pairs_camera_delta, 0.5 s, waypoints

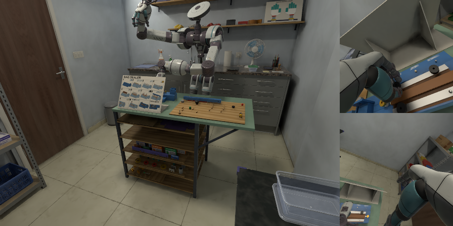R -247 -787 1527, 4 91 41, -62 34 -70, 119, tips 21 -14 152, 30 130 154, 6 130 155. L -107 -219 1666, 4 91 41, 21 -41 89, 14, tips 22 -39 153, 34 -73 154, 9 -76 155. Base. Camera 1395, -4 -91 -41

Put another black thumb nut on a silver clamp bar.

R: position x=+0 y=+0 z=+0 thumb thumb_x=+0 thumb_y=+0 thumb_z=+0 | L: position x=+0 y=-1 z=+0 rotation rx=+1.2 ry=+28.2 rz=+12.0 grip=-14 thumb thumb_x=+0 thumb_y=-12 thumb_z=-3 index index_x=-1 index_y=+5 index_z=-1 middle middle_x=+0 middle_y=+7 middle_z=-3 | base forward=+0 left=+0 turn_left=+0.0
